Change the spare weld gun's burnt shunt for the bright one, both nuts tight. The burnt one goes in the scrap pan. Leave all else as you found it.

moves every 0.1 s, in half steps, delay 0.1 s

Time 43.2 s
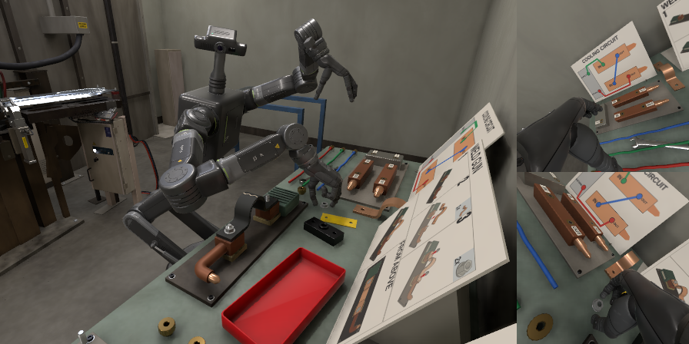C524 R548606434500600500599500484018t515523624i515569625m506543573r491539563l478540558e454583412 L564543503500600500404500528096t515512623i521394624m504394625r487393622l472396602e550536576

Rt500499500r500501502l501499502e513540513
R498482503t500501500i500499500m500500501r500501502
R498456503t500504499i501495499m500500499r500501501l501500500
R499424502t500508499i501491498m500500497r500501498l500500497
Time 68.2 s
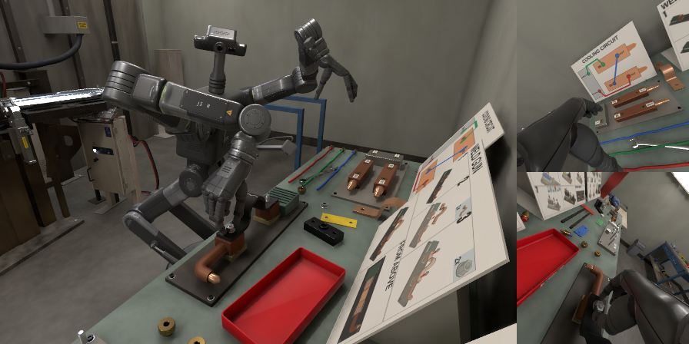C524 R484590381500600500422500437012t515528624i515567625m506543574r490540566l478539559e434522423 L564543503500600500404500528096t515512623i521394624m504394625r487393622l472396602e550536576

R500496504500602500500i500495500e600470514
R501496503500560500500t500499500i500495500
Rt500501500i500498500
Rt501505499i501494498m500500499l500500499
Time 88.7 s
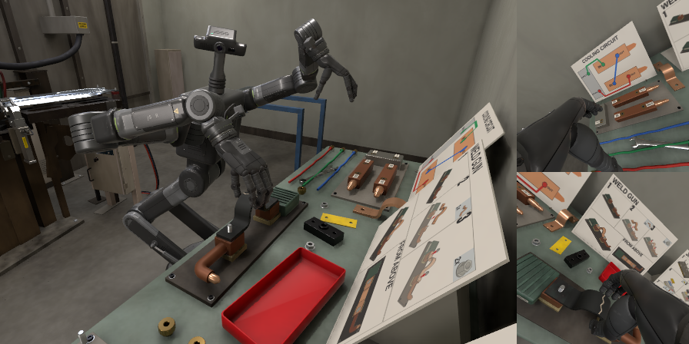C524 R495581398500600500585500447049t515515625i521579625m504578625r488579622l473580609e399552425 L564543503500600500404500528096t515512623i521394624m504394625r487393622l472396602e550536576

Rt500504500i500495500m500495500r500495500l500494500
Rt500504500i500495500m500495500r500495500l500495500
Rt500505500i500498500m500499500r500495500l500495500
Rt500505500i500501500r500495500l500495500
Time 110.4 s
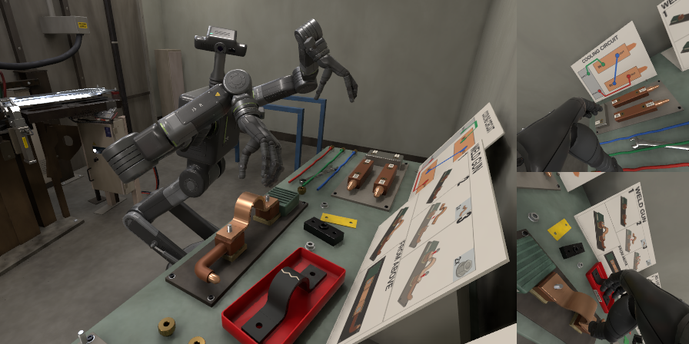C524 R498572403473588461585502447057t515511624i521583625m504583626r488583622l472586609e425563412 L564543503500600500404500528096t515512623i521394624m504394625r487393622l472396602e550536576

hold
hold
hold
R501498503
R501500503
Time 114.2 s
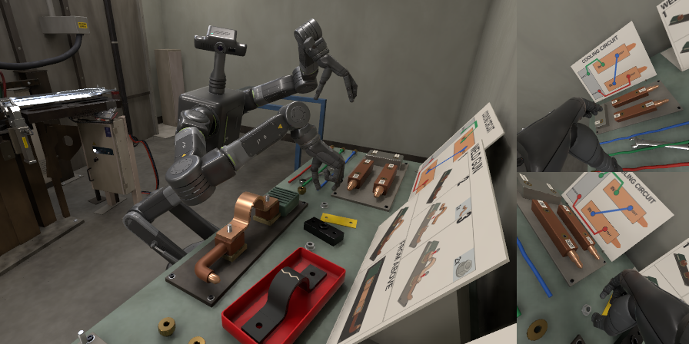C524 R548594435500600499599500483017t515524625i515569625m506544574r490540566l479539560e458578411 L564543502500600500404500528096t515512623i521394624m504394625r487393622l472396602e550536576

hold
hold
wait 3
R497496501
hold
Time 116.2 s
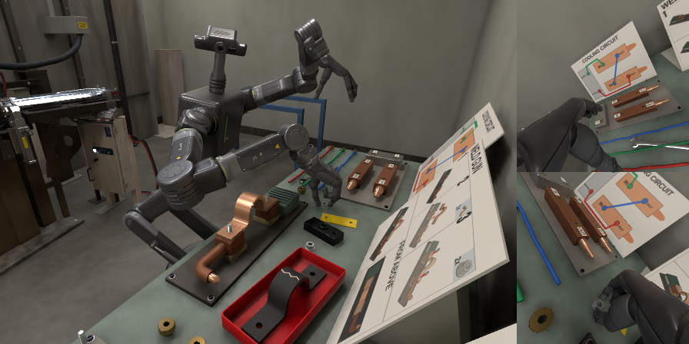C524 R548606434500600500600500492007t515531625i515564626m506543574r490540566l479539560e453580411 L564543503500600500404500528096t515512623i521394624m504394625r487393622l472396602e550536576

Rt500502499i500498499
Rt500506498i501494498m500500499r500500499l500500499
Rt501511496i502490496m500500497r500500497l500500497
Rt501512496i502489496
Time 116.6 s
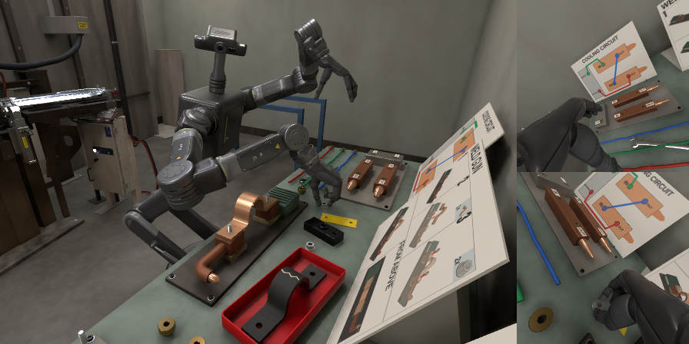C524 R548606434500600500600500492004t515533625i515561625m506543574r490540566l479539560e453580411 L564543503500600500404500528096t515512623i521394624m504394625r487393622l472396602e550536576

Rm500500497r500500497l501500497
Rm500500497r500500497
R498484503m500500497r500500497l501500498
R498462503m500500497r500500497l500500498
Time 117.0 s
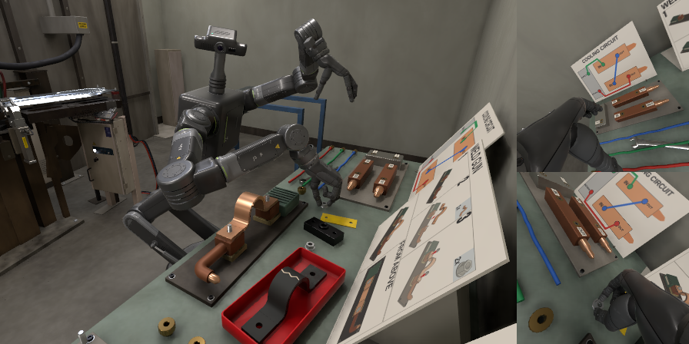C524 R548606434500600500600500492003t515534624i516561625m506544570r490540562l479539556e453580411 L564543503500600500404500528096t515512623i521394624m504394625r487393622l472396602e550536576

R501434503500496500500
R499416502500486500500m500500497r500501497l500500498
R488402497500476500500
R465400488500466500500m500500497l500501498
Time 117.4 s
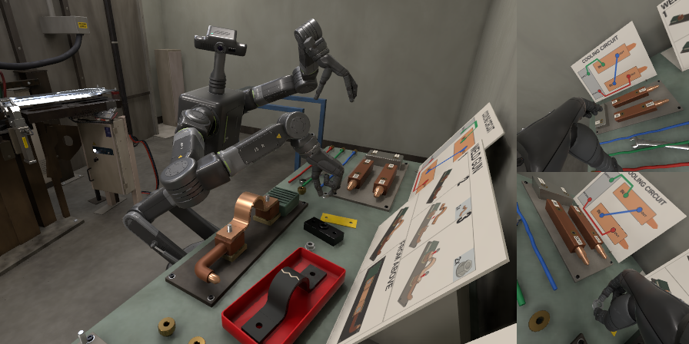C524 R548596434500600500600500495003t515534624i516561625m507544567r490540559l479539554e456578411 L564543503500600500404500528096t515512623i521394624m504394625r487393622l472396602e550536576

R436418474500460500500
R409452461500458500500m500501498r499501499
R391480452500458500500
R391494452500460500500t502511497m500501499r500501499l500501499
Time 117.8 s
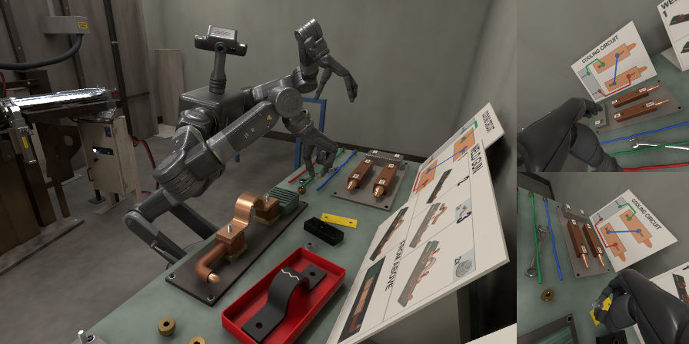C524 R537581430500600500598500520003t515534624i516561625m507544564r490541557l479540552e450573410 L564543503500600500404500528096t515512623i521394624m504394625r487393622l472396602e550536576

R400498456500464500500
R410500459502468501500
R420500466502470501500i501489497r499501499
R429502470501474503500
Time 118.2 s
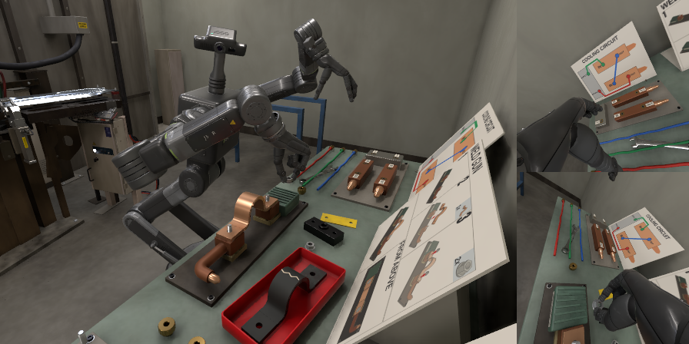C524 R518580421501600500590499543004t515534624i516561625m507545563r490542556l478541551e428566411 L564543503500600500404500528096t515512623i521394624m504394625r487393622l472396602e550536576

R444510476499480502500
R462520485500486500500
R477522492500490500500
hold
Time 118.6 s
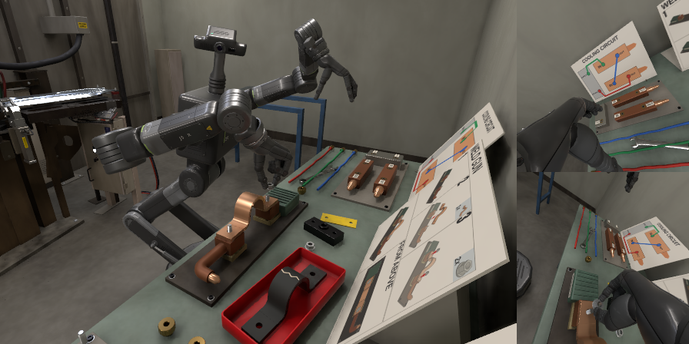C524 R506582416500600500583500556004t516534624i515561625m507545563r489543556l478541551e417559415 L564543503500600500404500528096t515512623i521394624m504394625r487393622l472396602e550536577

hold
hold
R501504503
R500510504
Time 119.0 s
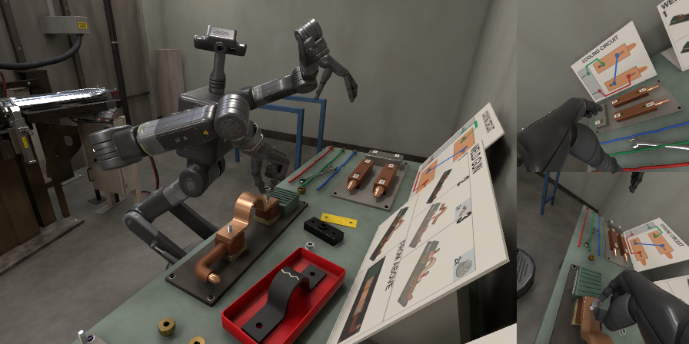C524 R505584415500600500582500558004t516534624i515561625m507545563r489543556l478541551e416558415 L564543503500600500404500528096t515512623i521394624m504394625r487393622l472396602e550536576

R498514503
R499510502
R499510502
R499510502
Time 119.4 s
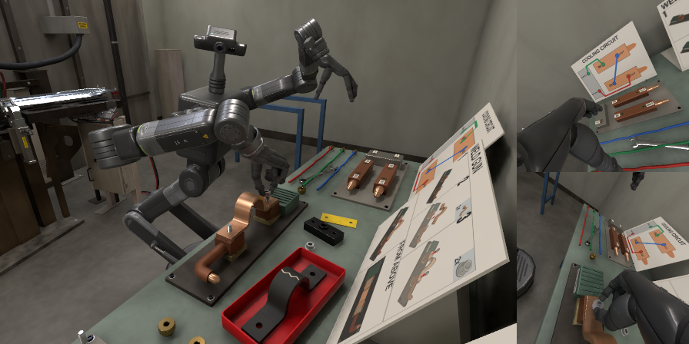C524 R505587415500600500582500558004t516534624i515561625m507545563r489543556l478541551e415557416 L564543503500600500404500528096t515512623i521394624m504394625r487393622l472396602e550536576

R498510503
R498508503
R498506503
hold
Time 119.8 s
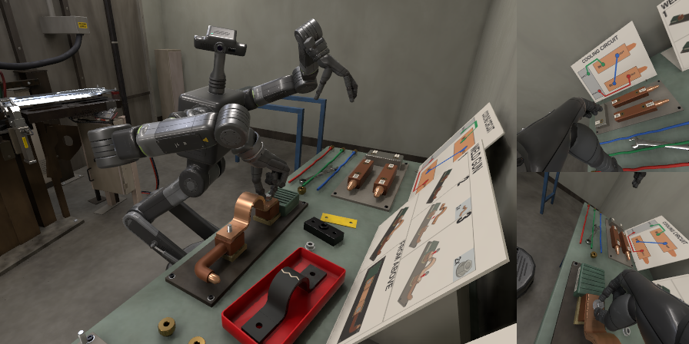C524 R506589415500600500582500557004t514534624i515561625m507545563r489543556l478541551e415557416 L564543503500600500404500528096t515512623i521394624m504394625r487393622l472396602e550536576

hold
R498500503500546500500e465480518
R498500503499590502500
R497498505500610500500
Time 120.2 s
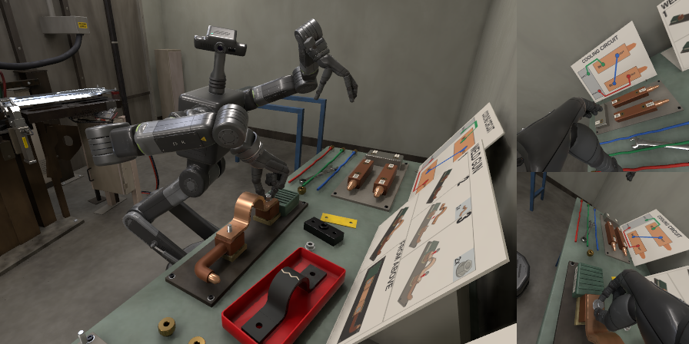C524 R506589415500600500591500542004t514534624i515561625m507545563r489543556l478541551e413556417 L564543502500600500404500528096t515512623i521394624m504394625r487393622l472396602e550536576

R497498505500606500500
R498500503500600500500
R500500504498598499500
R500498504498598499500e516436515
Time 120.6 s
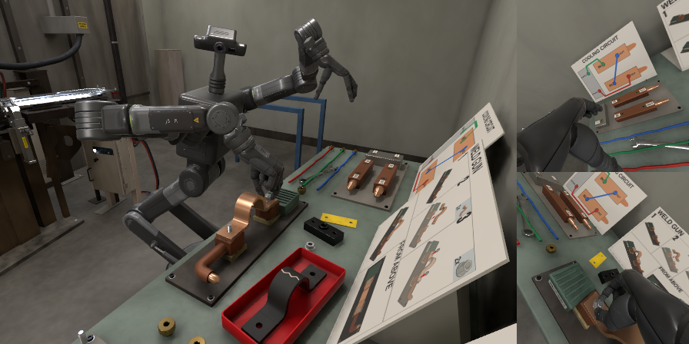C524 R505589415499600500597501475003t514535624i515561625m507545563r489543556l478541551e404545424 L564543503500600500404500528096t515512623i521394624m504394625r487393622l472396602e550536576

R500498504498600499500
R500500504500604500500e560456488
R501498503500606500500
R499498502500606500500e593454483
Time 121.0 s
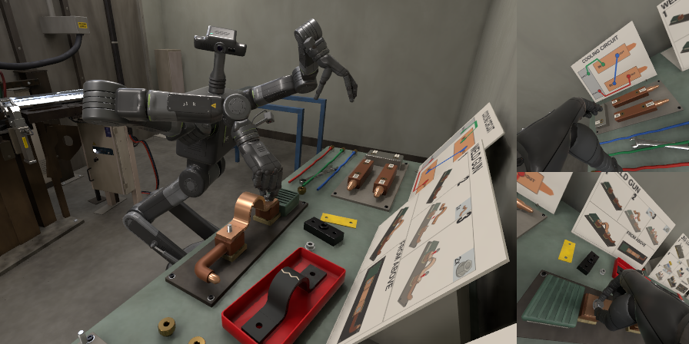C524 R505589415500600500560500420004t514535624i515561625m507545563r489543556l478541551e410534424 L564543503500600500404500528096t515512623i521394624m504394625r487393622l472396602e550536576

R499498502498606499500
R499498502498612499500e616416519
R501498503500618500500
R501498503500624500500
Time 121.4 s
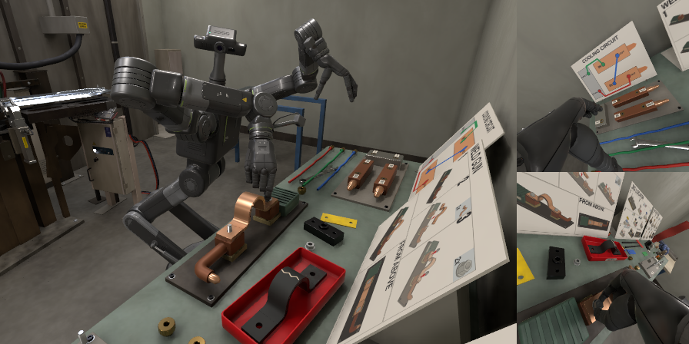C524 R505589415500600500492500400004t515534624i515561625m507545563r489543556l478541551e429523424 L564543503500600500404500528096t515512623i521394624m504394625r487393622l472396602e550536576

R499498502500622500500
R499498502500622500500
R499498502500610500500t502507498i501493498
R499498502500572500500t500502500i500498500
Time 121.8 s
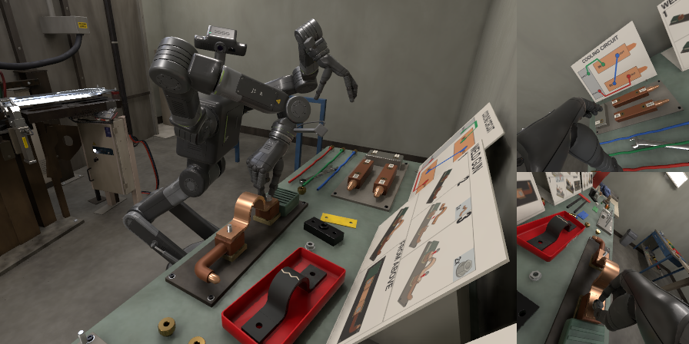C524 R506589415500600500421500438004t515534624i515561625m507545563r489543556l478541551e451513429 L564543503500600500404500528096t515512623i521394624m504394625r487393622l472396602e550536576

R498498503500532500500t500499500i500501500
Rt501499500i500501500
Rt501498500i500502500
R499498502t501498500i500502500
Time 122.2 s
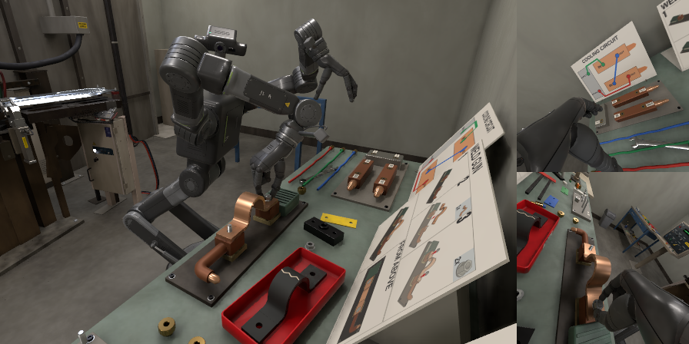C524 R506589415500600500409500458007t514532625i515563626m507545563r489543556l478541551e457513430 L564543503500600500404500528096t515512623i521394624m504394625r487393622l472396602e550536576

R499498502500486500500t500496500i500504500
R499498502500446500500i500502500m500499503r500499502l500499501
R499496502501404498500m500500504r500499503l500499503
R496496502501382498500m500500506r500498507l501497504
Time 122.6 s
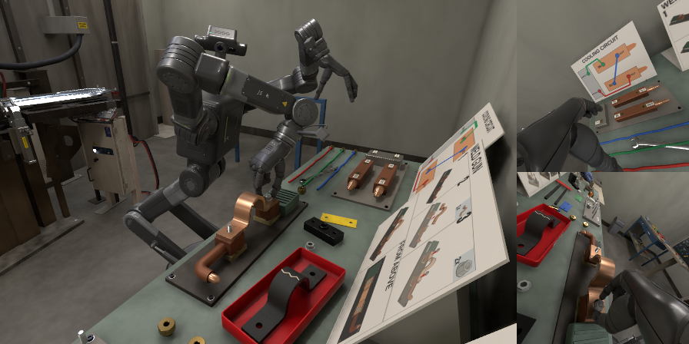C524 R506590415499600500421500439012t515528625i515566626m507544564r490542557l478541552e455513430 L564543503500600500404500528096t515512623i521394624m504394625r487393622l472396602e550536576

R496496502498378499500m500500504l501499505
R498498503498376499500r500500504
R501496503498376499500m500498504r500501503l501500502
R501498503500380500500r500500502l500500502e380564488
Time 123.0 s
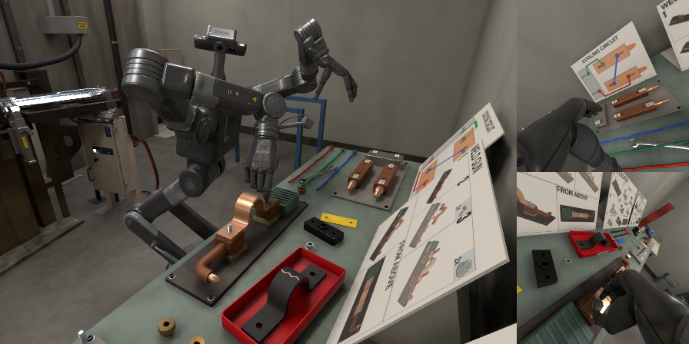C524 R506589415500600501501501400012t515528625i515566626m507544570r490541564l479539557e430524423 L564543503500600500404500528096t515512623i521394624m504394625r487393622l472396602e550536576

R501498503497386501500m499499503r500500502l500500502e389544510
R498496503497392501500m499501502
R498496506500394500500r500500501e414542517
R499496502500398500500
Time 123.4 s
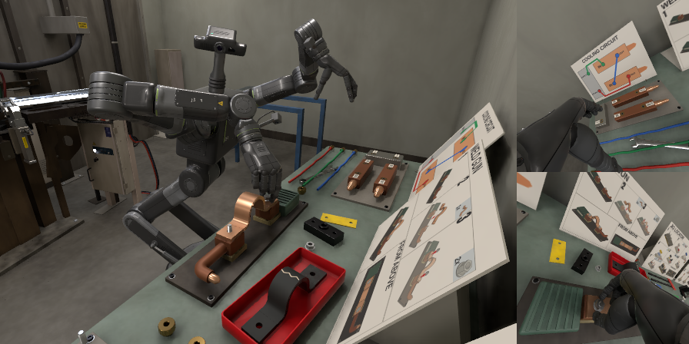C524 R506590416499600501569501427012t515528625i516566626m506543573r490541566l478539559e410533425 L564543503500600500404500528096t515512623i521394624m504394625r487393622l472396602e550536576

R498496499498404499500
R498496499498408499500m500500501e471568489
R498496499500406500500e490596470
R501498503500400500500
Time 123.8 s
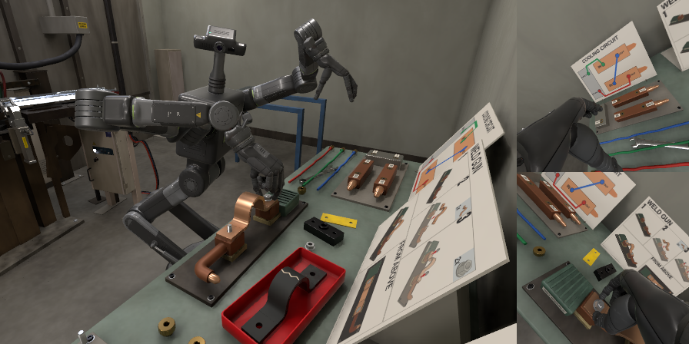C524 R506589415500600500597500474012t515528625i516566626m506543574r490541566l478539559e404539426 L564543503500600500404500528096t515512623i521394624m504394625r487393622l472396602e550536576

R501498503500392500500t500506500i500494500
R498498503500384500500
R500496504498402499500t500506500i500494500
R501496503498444499500t500501499i500497499
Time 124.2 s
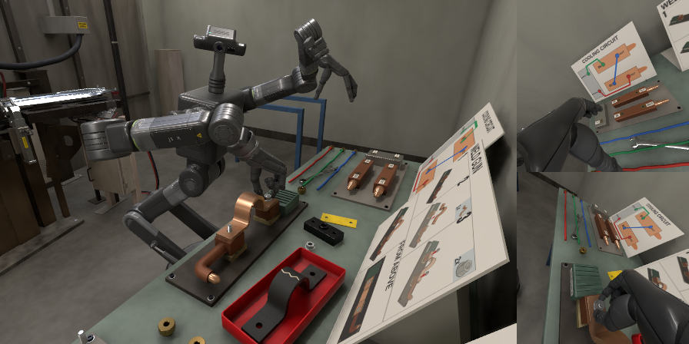C524 R506589415500600501589500545006t515532625i515562626m506543574r490541566l478539559e410554418 L564543503500600500404500528096t515512623i521394624m504394625r487393622l472396602e550536576

Rt501506498i501494498m500500499
R497498501500498500500t500511497i501491497m500500497r500500497l501500498
Rt500512497i502490497
Rt500513496i502489496m500500497r500500497l501501497
